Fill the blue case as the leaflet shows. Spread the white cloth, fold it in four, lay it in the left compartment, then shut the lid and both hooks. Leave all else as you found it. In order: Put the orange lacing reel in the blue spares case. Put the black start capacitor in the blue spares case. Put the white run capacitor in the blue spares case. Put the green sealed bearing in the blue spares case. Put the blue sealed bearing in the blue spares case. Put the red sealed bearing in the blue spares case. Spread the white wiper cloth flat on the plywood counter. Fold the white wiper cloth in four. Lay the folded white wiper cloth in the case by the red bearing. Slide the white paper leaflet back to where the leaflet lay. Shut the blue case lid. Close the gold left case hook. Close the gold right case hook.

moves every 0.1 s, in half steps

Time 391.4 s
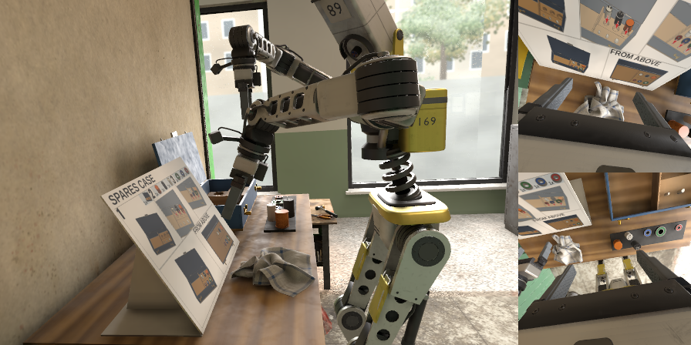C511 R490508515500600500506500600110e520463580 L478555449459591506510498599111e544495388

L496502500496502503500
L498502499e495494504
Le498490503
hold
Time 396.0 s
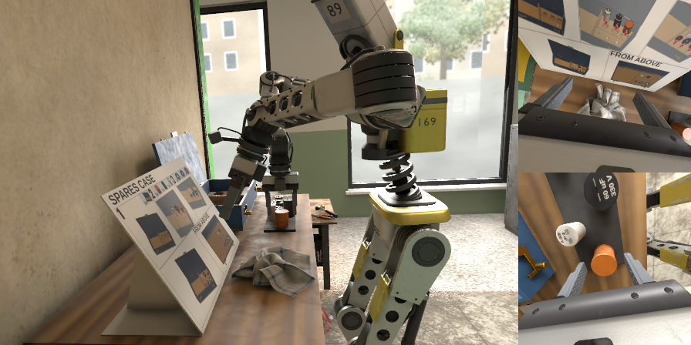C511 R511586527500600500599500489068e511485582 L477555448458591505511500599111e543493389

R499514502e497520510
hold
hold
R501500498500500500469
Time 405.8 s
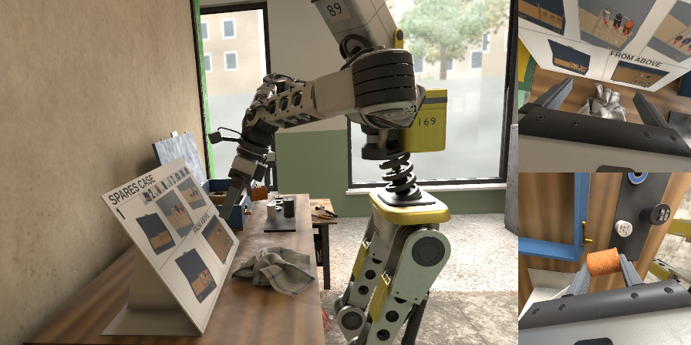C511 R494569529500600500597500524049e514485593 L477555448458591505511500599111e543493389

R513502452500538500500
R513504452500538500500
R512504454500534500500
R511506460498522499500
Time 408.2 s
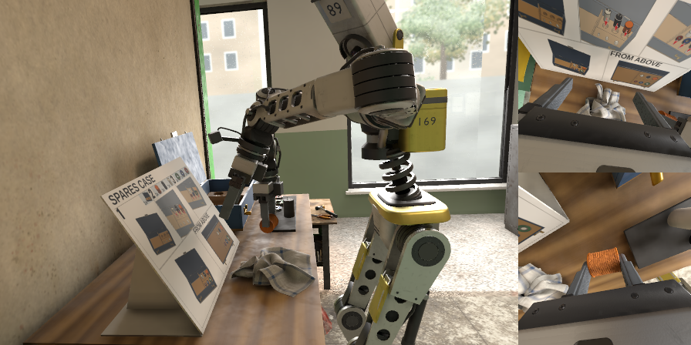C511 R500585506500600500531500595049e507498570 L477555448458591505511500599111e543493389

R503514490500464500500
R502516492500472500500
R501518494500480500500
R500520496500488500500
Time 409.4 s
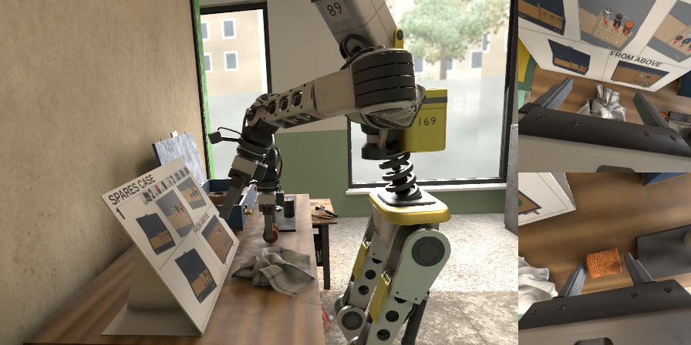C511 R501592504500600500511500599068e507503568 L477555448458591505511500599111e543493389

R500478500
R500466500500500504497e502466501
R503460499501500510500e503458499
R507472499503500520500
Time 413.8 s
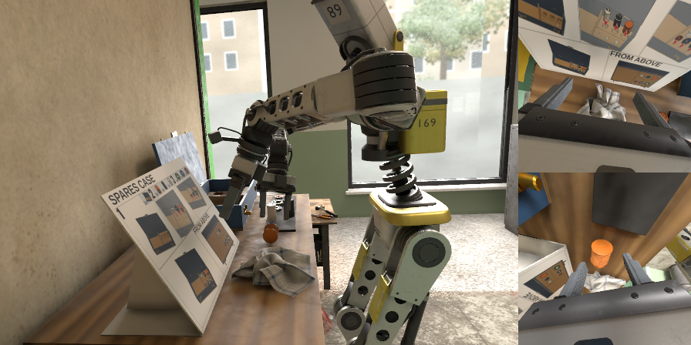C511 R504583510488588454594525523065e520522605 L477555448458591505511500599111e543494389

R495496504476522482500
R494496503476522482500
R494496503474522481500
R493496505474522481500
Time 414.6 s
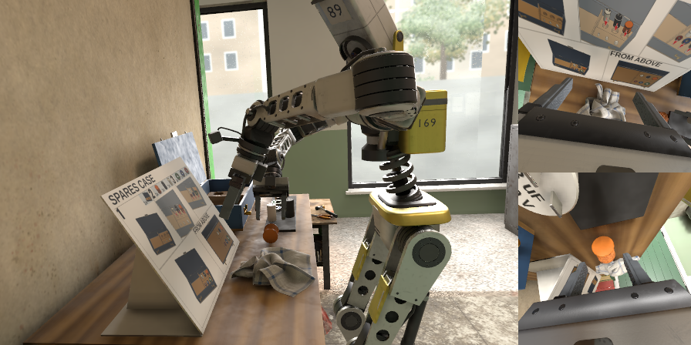C511 R501584511492572431599501489065e531530615 L477555448458591505511500599111e543494389

R498542478
R498542476498500499500
R496536475
R498528476
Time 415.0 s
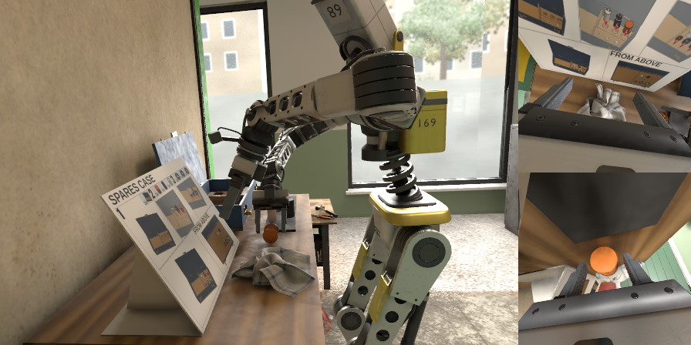C511 R501592505492571430599500489065e529535610 L477555448458591505511500599111e543494389

R499520481
R498514487
hold
hold
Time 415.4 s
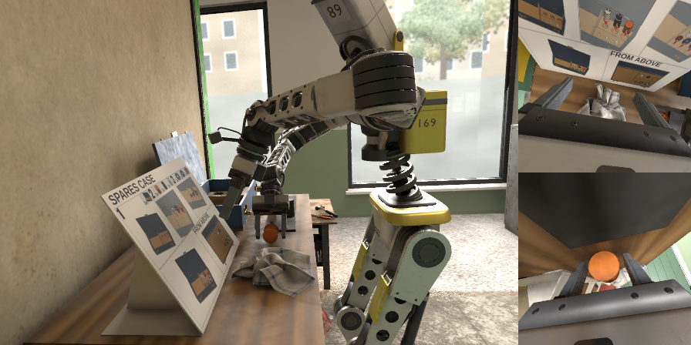C511 R500595503492571430599500489065e528538607 L477555448458591505511500599111e543494389

hold
R500500500500500500472
hold
hold
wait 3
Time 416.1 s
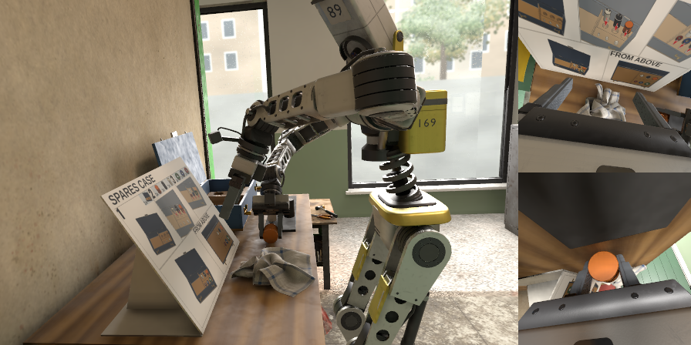C511 R500595503492571430599500489042e528538607 L477555448458591505511500599111e543494389

R500488500500500500490
R500476500
R500466500504496505500e490476501
R502466501509492508500
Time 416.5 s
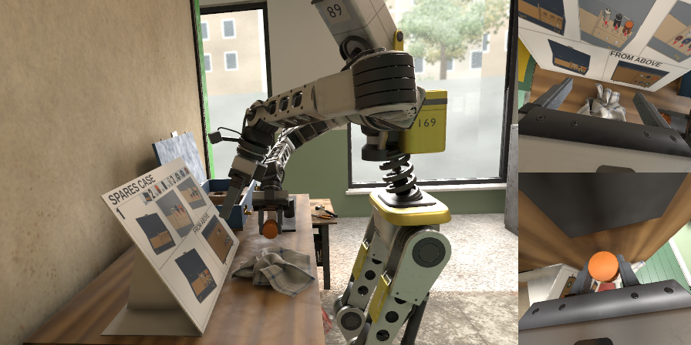C511 R500591503492571431599501490042e528535608 L477555448458591505511500599111e543493389

R502478501516486512500
R502492501521482516500
R500498500524478518500
R502502501524478518500
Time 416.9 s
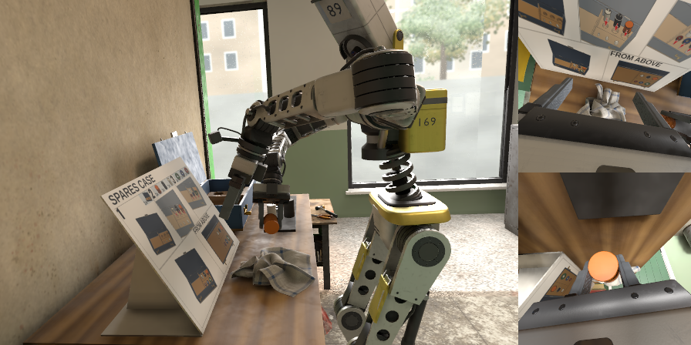C511 R501588503492580440599513504042e523530605 L477555448458591505511500599111e543493389

R501502503524478518500
R501502503524478518500
R499502502526478519500
R499500502525478521500
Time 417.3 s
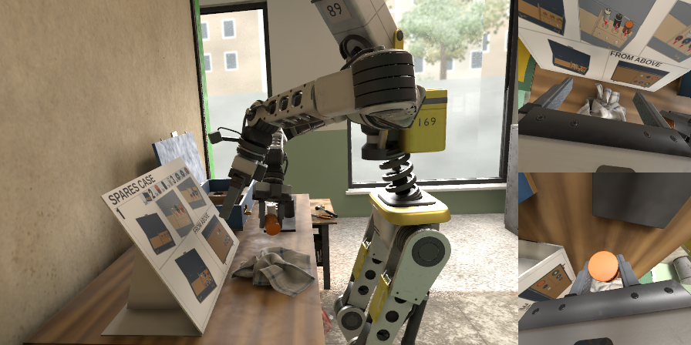C511 R501588504488588454594524523042e518526599 L477555448458591505511500599111e543493389

R499500502524478518500
R501500503524478518500
R499500502524478518500
R499500502524478518500
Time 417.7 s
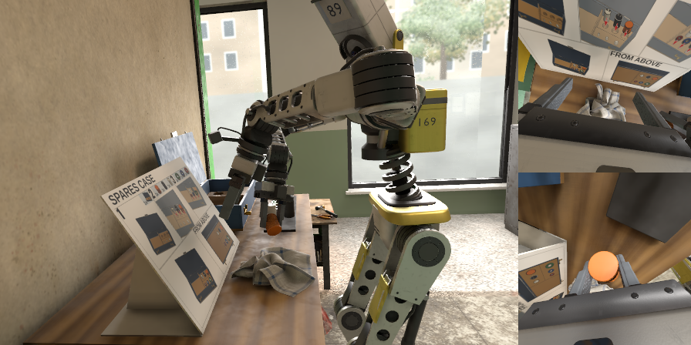C511 R501588504482593468584531543042e514522592 L477555448458591505511500599111e543493389

R499500502526478519500
R499498502525478521500
R499498502523478520500
R497498501524478518500
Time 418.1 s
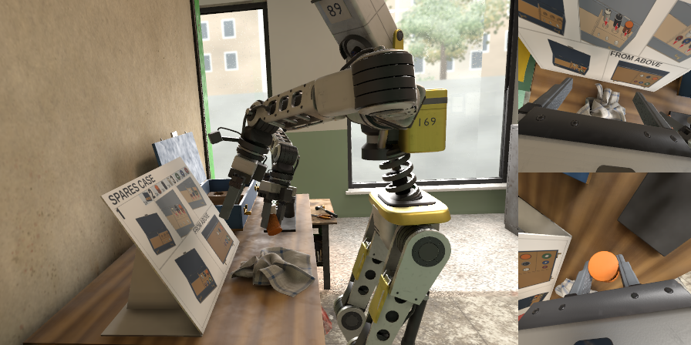C511 R500588505472594481571534562042e510517584 L477555448458591505511500599111e543493389

R497498501524478518500
R496498503526480519500e488474456
R497496501524478518500
R497496501524478518500
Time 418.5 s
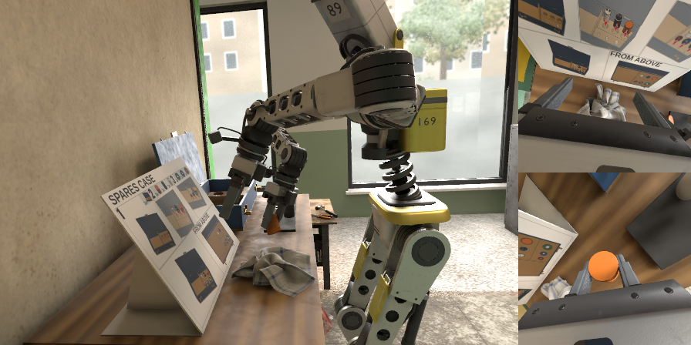C511 R500588505461592493555529579042e508513575 L477555448458591505511500599111e543493389

R497498501523478520500
R498496499525478521500
R498496499526478519500
R498496499524478518500
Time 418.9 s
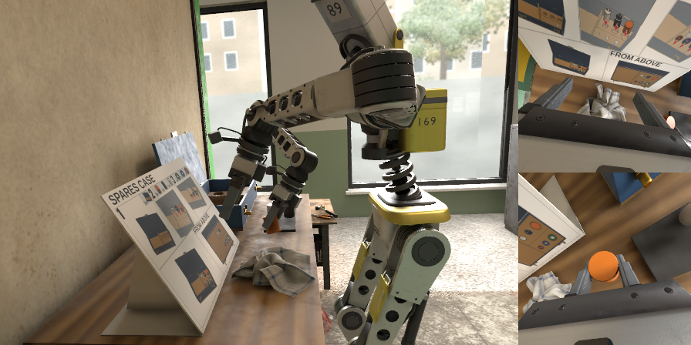C511 R499587505448585502537520591042e507509566 L477555448458591505511500599111e543493389

R497496501524478518500
R498494499524480518500
R497496498524480518500
R498502499522480517500
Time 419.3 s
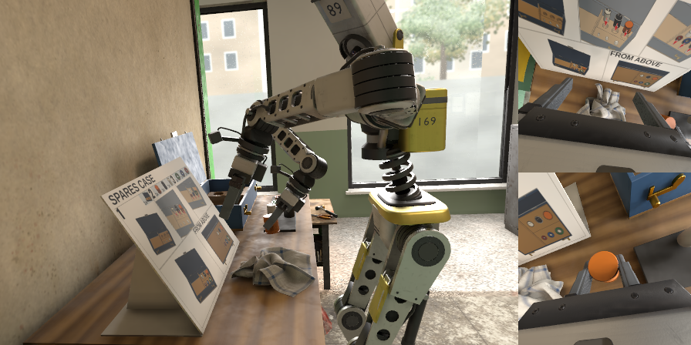C511 R499586505436576507520507598042e507507557 L477555448458591505511500599111e543493389

R498514499515484513500
R498524499509492508500
R501526498505496503500e503522490
R503524499e503528499
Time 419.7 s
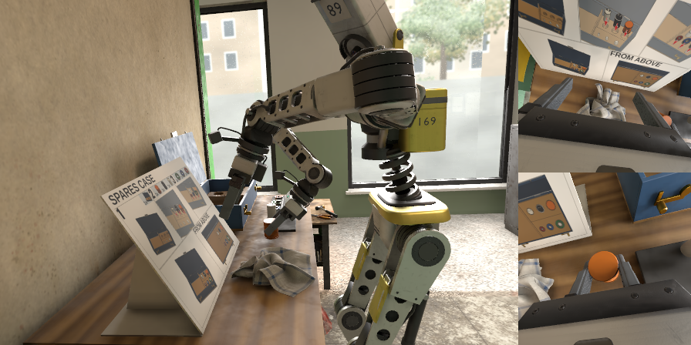C511 R498590504430571508512500599042e508510552 L477555448458591505511500599111e543493389

R500518500e501530510
R499510502500500500524e500522512
R499506502
R500504500
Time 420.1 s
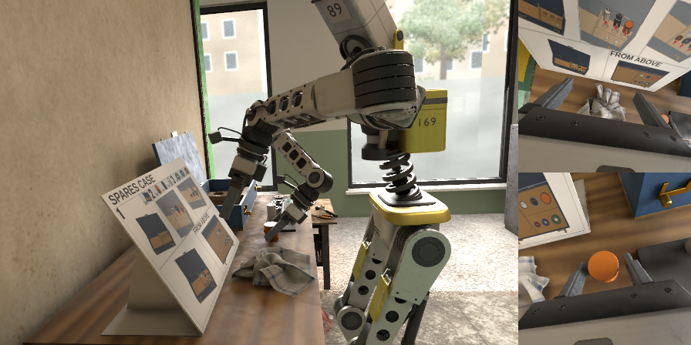C511 R498593505430571508511500599066e509514553 L477555448458591505511500599111e543493389

hold
hold
R505492498
R513484498
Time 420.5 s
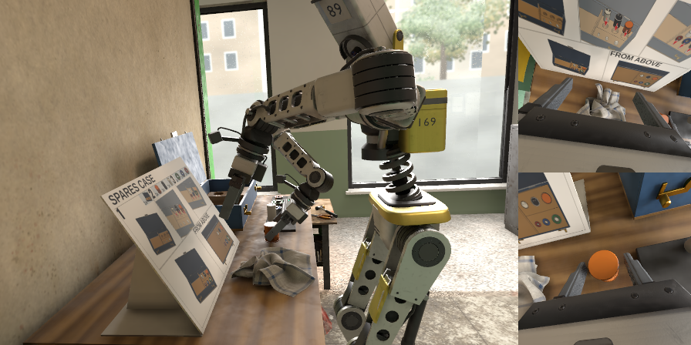C511 R499592504430571508511499599066e509514553 L477555448458591505511500599111e543493389

R523474497
R527466497499500497500
R524468498499500490500
R514476499498500483500
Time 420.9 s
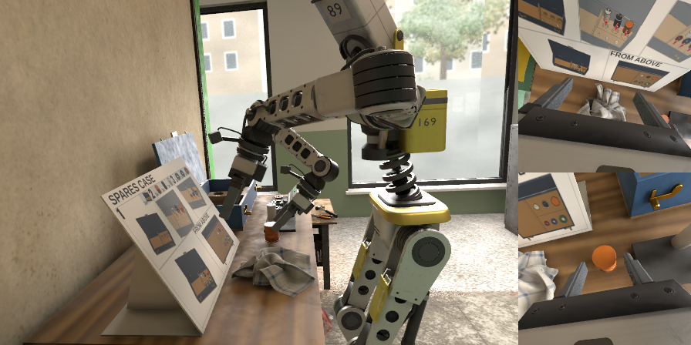C511 R504585504433574508511500599066e508511553 L477555448458591505511500599111e543493389

R504486500496500475500
R495492502495502468500
R492492502496500466500
R493492501494500465500
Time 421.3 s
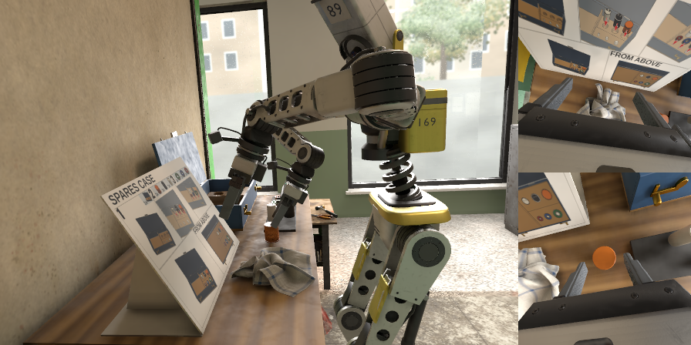C511 R504583504452588505511500599066e507507562 L477555448458591505511500599111e543493389

R493492501495500463500
R491494500495500463500
R493492501496500466500
R495492502496500466500
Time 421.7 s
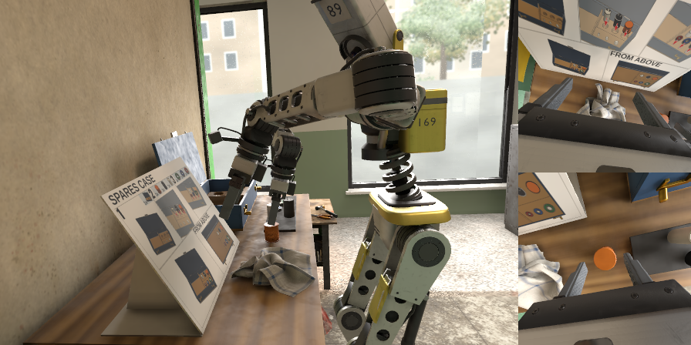C511 R502581504477597503511500599066e507506570 L477555448458591505511500599111e543493389

R493490501496500466500
R493492501495500468500
R496494500495500476500
R500496500497500485500
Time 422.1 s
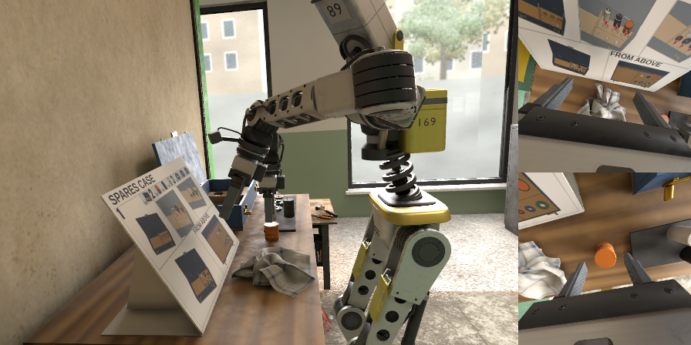C511 R501580504498600500511501599066e507508574 L477555448458591505511500599111e543493389

R500496500
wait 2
R500500500500500500500
R500502500
R502512501
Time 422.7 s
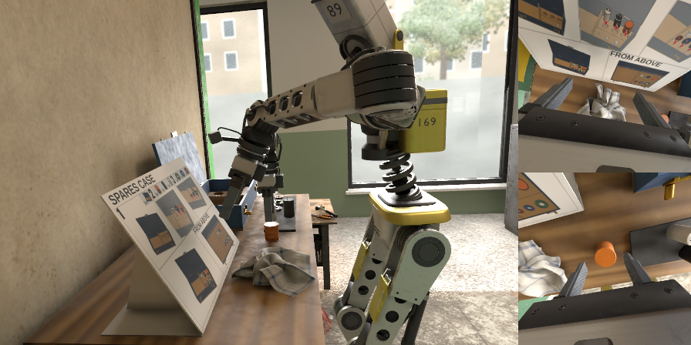C511 R501580504500600500511500599066e507508574 L477555448458591505511500599111e543493389

R502526501
R503538499
R503544499
R502538501
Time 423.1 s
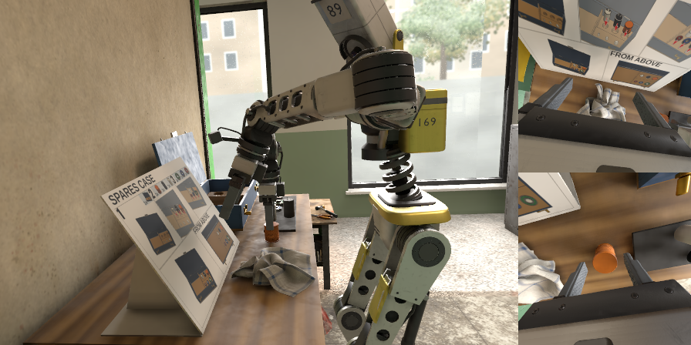C511 R501587504500600500511500599066e507512574 L477555448458591505511500599111e543493389

R500526500
R500512500
hold
hold
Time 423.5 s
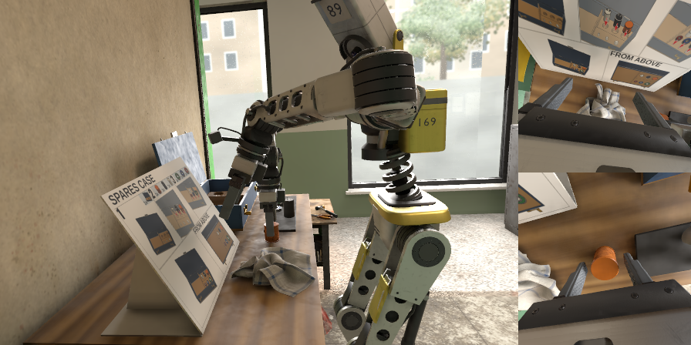C511 R501590504500600500511500599066e508514573 L477555448458591505511500599111e543493389

R500500500500500500471
hold
hold
hold
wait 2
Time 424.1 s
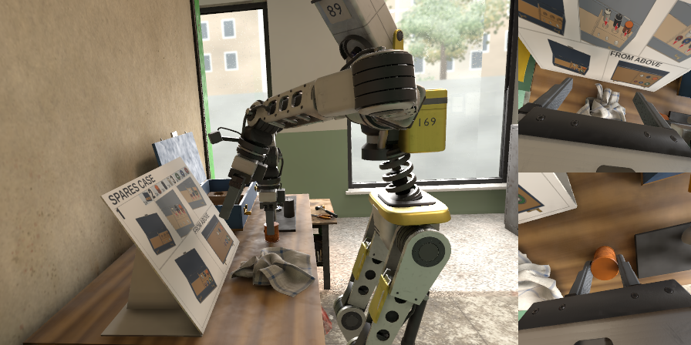C511 R501590504500600500511500599042e508514573 L477555448458591505511500599111e543493389

R500486500500500500490
R500470500
R500446500
R499426502
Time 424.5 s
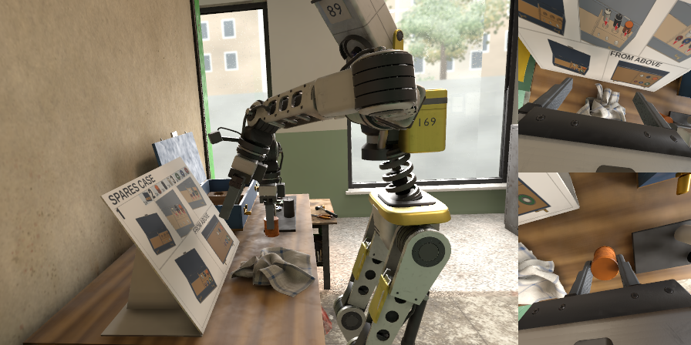C511 R501584504500600500511500599042e507511574 L477555448458591505511500599111e543493389

R494422515
R487432532
R475450557
R464464581
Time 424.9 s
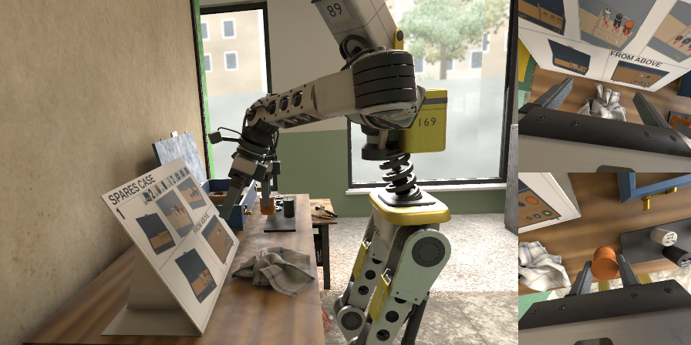C511 R498570511500600500511500599042e508503582 L477555448458591505511500599111e543493389

R459474594
R460480597501504498500
R462484593502510501500
R463488587502518501500
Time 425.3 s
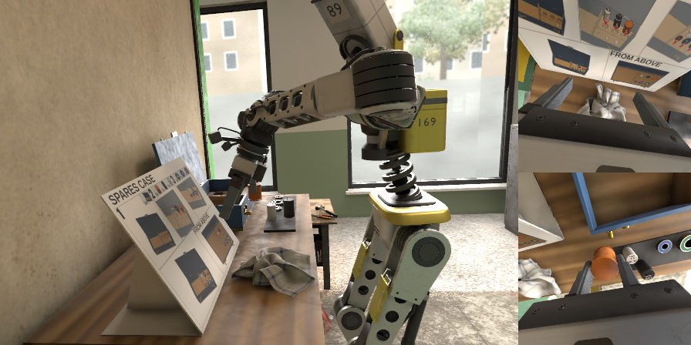C511 R490565531500600500514500599042e514500599 L477555448458591505511500599111e543493389

R467496580500528500500
R468500574500534500500
R469502572500536500500
R470500570503538499500
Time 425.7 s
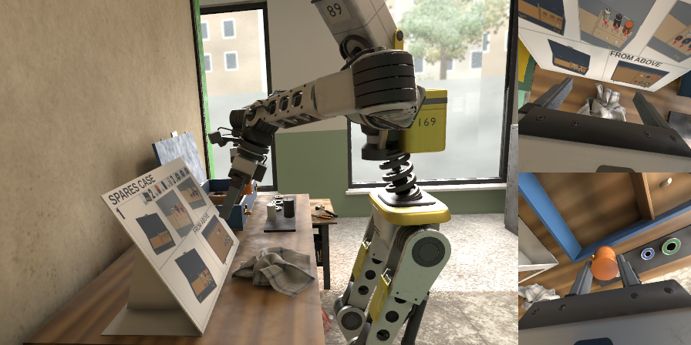C511 R482564548500600499537501593042e520500609 L477555448458591505511500599111e543493389

R472500571503538499500
R470500570500538500500
R469502572499538502500
R469502572500538500500e521494523
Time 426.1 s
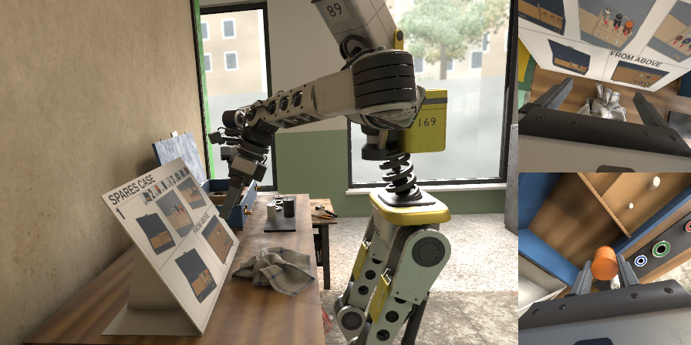C511 R476565563500600500562500579042e525501615 L477555448458591505511500599111e543493389

R470500570500538500500
R470500570502538501500
R471502573502538501500
R471500573500538500500
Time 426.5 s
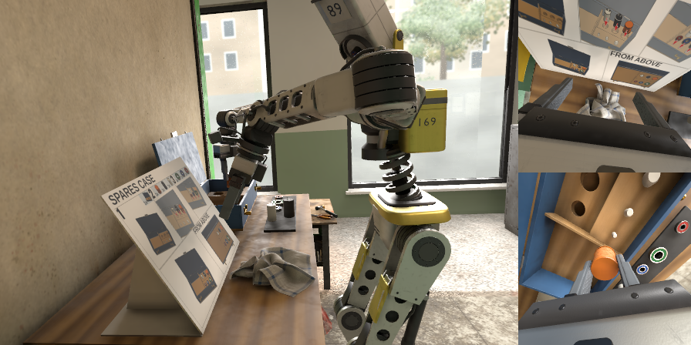C511 R469565578500600500581500558042e528501619 L477555448458591505511500599111e543493389

R470500570500538500500
R470500570500538500500
R470500570502538501500
R470500570502538501500
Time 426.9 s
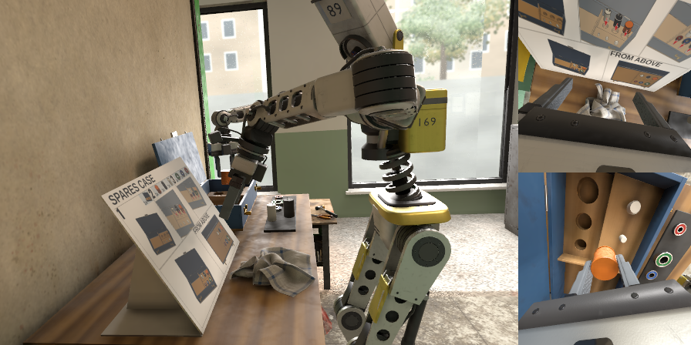C511 R462565594500600500595500532042e529502620 L477555448458591505511500599111e543493389

R470500570502538501500
R469502572500536500500
R470504570500536500500
R472508567502536501500
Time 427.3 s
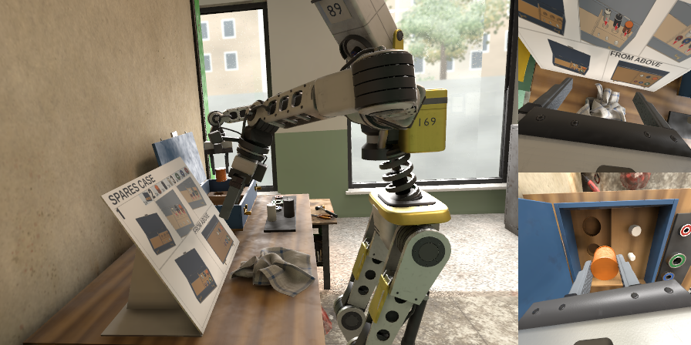C511 R456565609501600500600499505042e527503617 L477555448458591505511500599111e543493389

R475522557502528501500
R479540546502520501500
R485556531
R492560518
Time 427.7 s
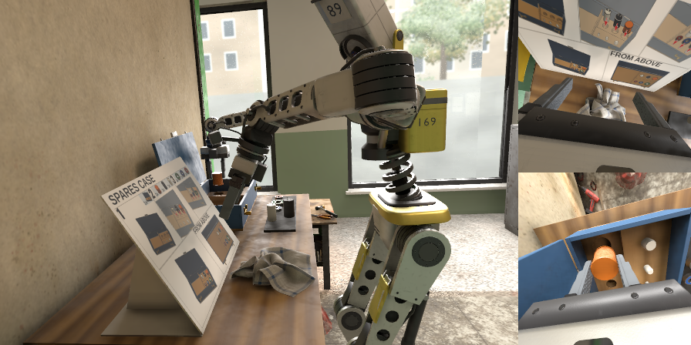C511 R451573619500600500599500489042e522508612 L477555448458591505511500599111e543493389

R497546510499500502500
R498526503
R500510500500500500500
hold
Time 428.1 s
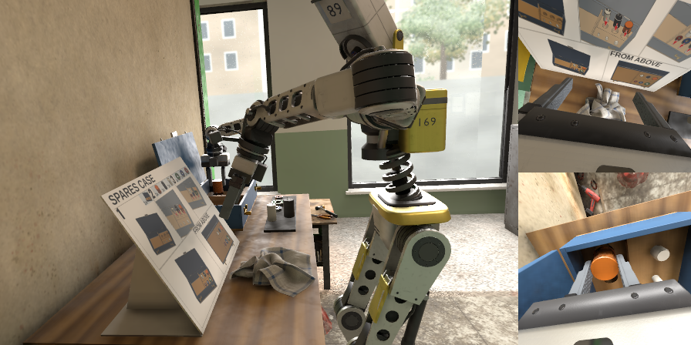C511 R451580620500600500599500489042e521512610 L477555448458591505511500599111e543493389

hold
hold
hold
R498500499
R498504499
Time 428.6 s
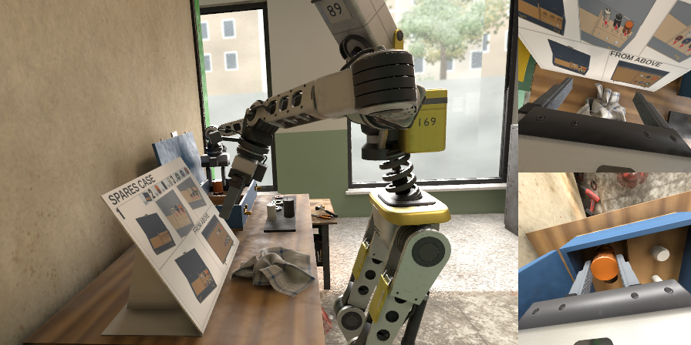C511 R451580620500600500599500489042e521512609 L477555448458591505511500599111e543493389

R498508499
R500510500
R500510500
R498510499
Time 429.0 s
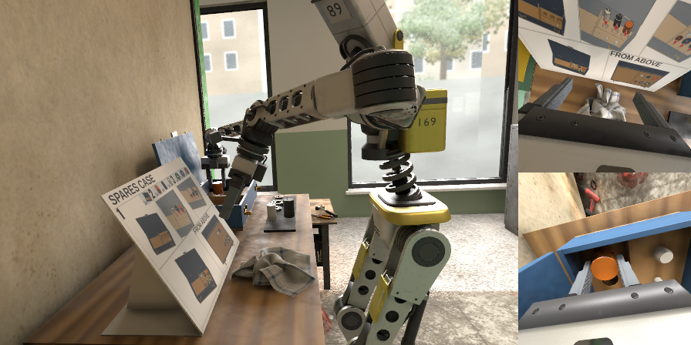C511 R451583620500600500599500489042e520513609 L477555448458591505511500599111e543493389

R498510499
R500510500
R500510500
R500512500
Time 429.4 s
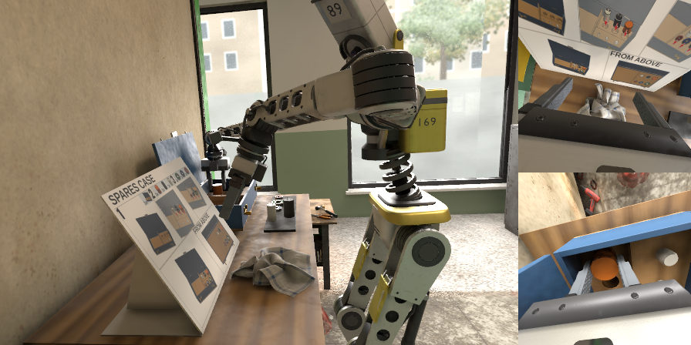C511 R450585620500600500599500489042e520514607 L477555448458591505511500599111e543493389

R500512500
R500510500
R500510500
R500510500
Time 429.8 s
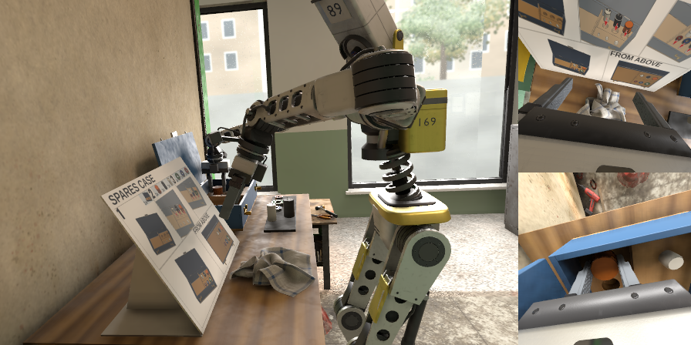C511 R450587620500600500599500489042e519516606 L477555448458591505511500599111e543493389

hold
hold
hold
R500500500500500500511
hold
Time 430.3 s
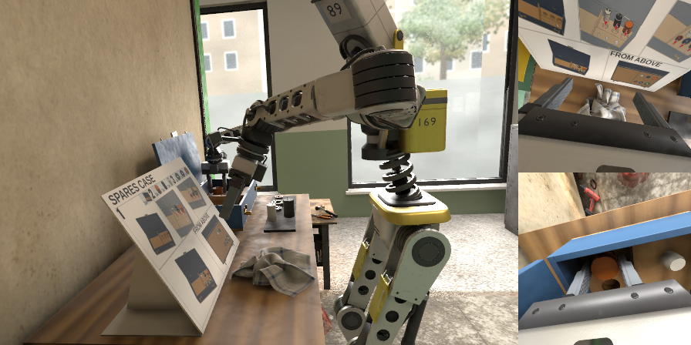C511 R450588620500600500599500489053e519516606 L477555448458591505511500599111e543493389

hold
hold
R500492500
R500480500
R504456497
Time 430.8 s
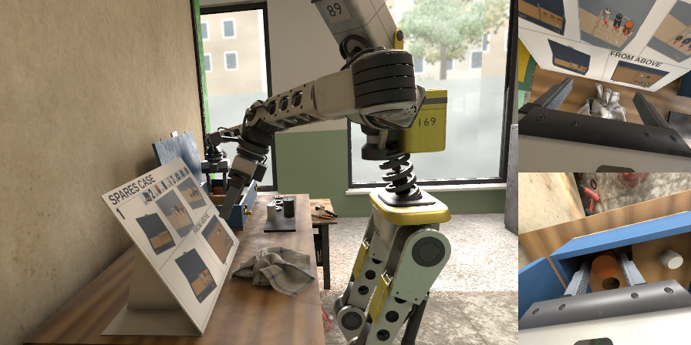C511 R450586620500600500599500489053e519515607 L477555448458591505511500599111e543493389

R506430494
R519426483
R538442461
R556466442500500500508e552464559
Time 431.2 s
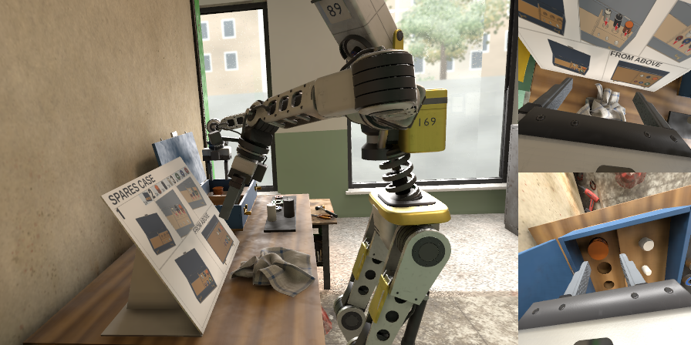C511 R455572616500600500599500489053e526507617 L477555448458591505511500599111e543493389

R569484426
R577496419
R578498418
R578498418
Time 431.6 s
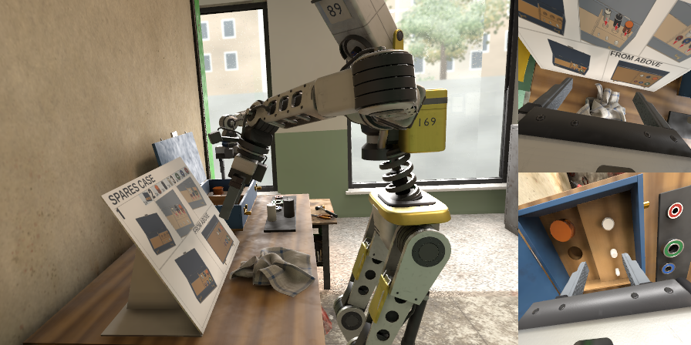C511 R470570600499600501599501489061e537502626 L477555448458591505511500599111e543493389

R578498418
R576498417
R576498417
R577498419
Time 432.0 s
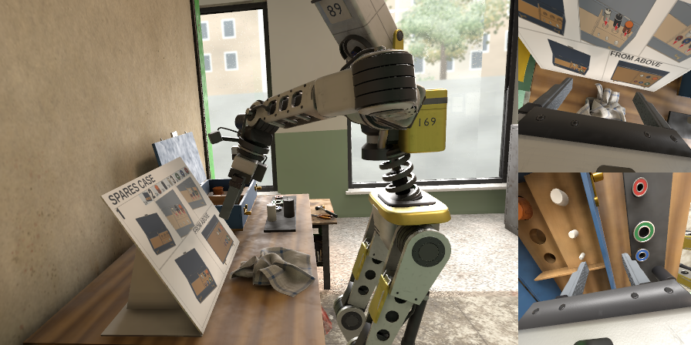C511 R487569583499600501599501489061e541502629 L477555448458591505511500599111e543493389

R577500419
R575508418e486498492
R574516420e475502484
R573520422e470506481
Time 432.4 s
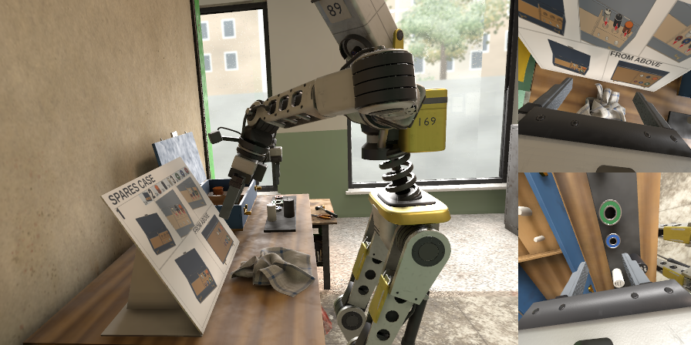C511 R504571566499600501599501489061e538502627 L477555448458591505511500599111e543493389

R573522422e460510473
R565518433
R547514453
R527508472
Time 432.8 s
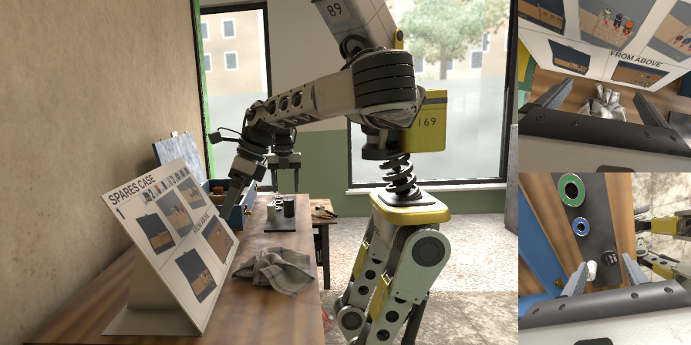C511 R517574552499600501599501489061e530505621 L477555448458591505511500599111e543493389

hold
hold
hold
R500500500
R500502500
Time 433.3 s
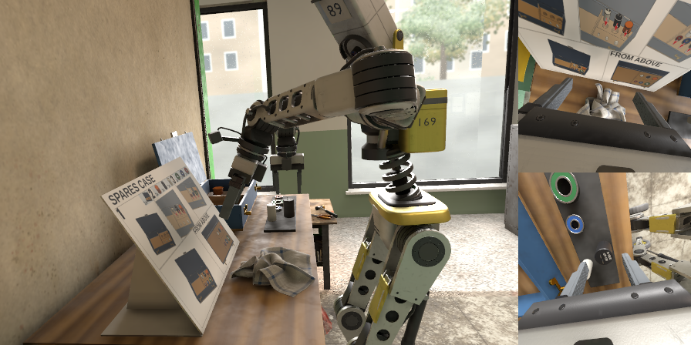C511 R519575550500600500599500489061e529505620 L477555448458591505511500599111e543493389

R500510500
R497518501
R497530501
R497538501
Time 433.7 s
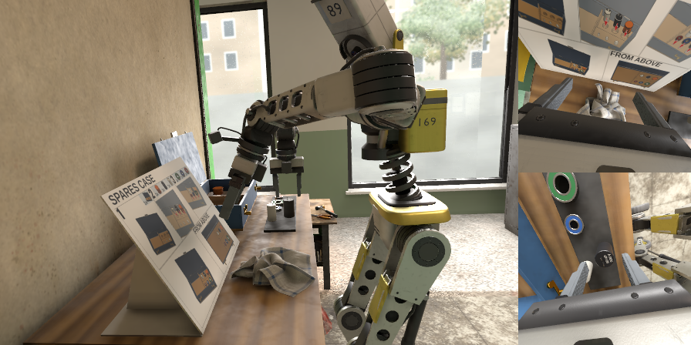C511 R518579550500600500599500489061e529507620 L477555448458591505511500599111e543493389

R498540499
R500536500
R500526500
R500516500
